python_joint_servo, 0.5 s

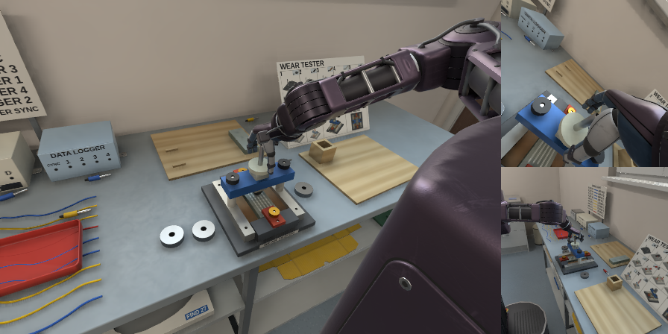R joints 99 44 -116 122 44 -66 92, 495 -111 165, 4 -1 -100, 100 3 4, 71, tips 13 -2 105, 20 81 105, 5 81 105, -8 34 56, -18 33 50. Torso joints 713. Base. Camera 82 148 514, 69 -39 -61, -44 -90 7
arm.servo_j([1.735, 0.762, -2.020, 2.128, 0.760, -1.156, 1.600])
arm.gripper.move(0.071)
arm.move_thumb(0.013, -0.002, 0.105)
arm.move_index(0.020, 0.081, 0.105)
arm.move_middle(0.005, 0.081, 0.105)
arm.move_ring(-0.008, 0.034, 0.056)
arm.move_little(-0.018, 0.033, 0.050)
torso.move(0.713)
base.move(0.000, 0.000, 0.000)

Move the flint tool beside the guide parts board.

arm.servo_j([1.698, 0.728, -2.035, 2.100, 0.730, -1.177, 1.604])
arm.gripper.move(0.060)
arm.move_thumb(0.013, 0.003, 0.105)
arm.move_index(0.020, 0.076, 0.105)
arm.move_middle(0.005, 0.075, 0.105)
arm.move_little(-0.018, 0.033, 0.049)
